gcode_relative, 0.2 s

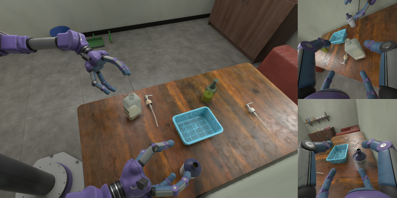R 832 -90 923, 89 42 -17, 9 -52 -85, 126, tips 0 -73 179, 72 0 179, 0 72 179, -72 0 179. L 638 290 929, 70 -55 -45, -56 -82 13, 143, tips 0 81 179, 81 0 179, 0 -81 179, -81 0 179. Camera 729 -221 1471, 7 59 -80, 100 -8 3

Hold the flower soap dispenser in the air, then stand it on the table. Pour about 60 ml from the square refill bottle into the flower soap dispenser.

T1 G91 G1 X0.6 Y-9.2 Z-11.1 A-6.6 B-0.9 C-0.7 S125.8
T2 G91 G1 X1.4 Y-1.0 Z-7.3 A-13.9 B7.4 C-1.0 S142.4
